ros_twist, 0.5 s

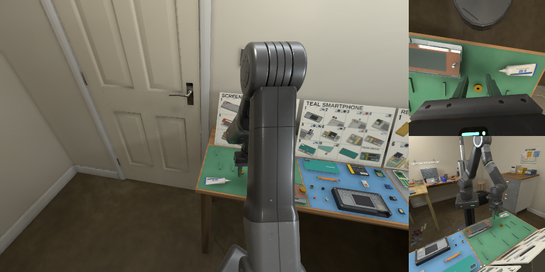R 452 232 66, 0 0 -100, -62 78 0, 39. Base. Camera -99 53 726, 63 46 -63, 59 -81 0

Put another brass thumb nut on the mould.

twist: {linear: {x: 0.034, y: 0.026, z: -0.005}, angular: {x: 0.00, y: 0.00, z: 0.32}}
gripper: {position: 0.039}
cmd_vel: {linear: {x: 0.000, y: 0.000}, angular: {z: 0.000}}
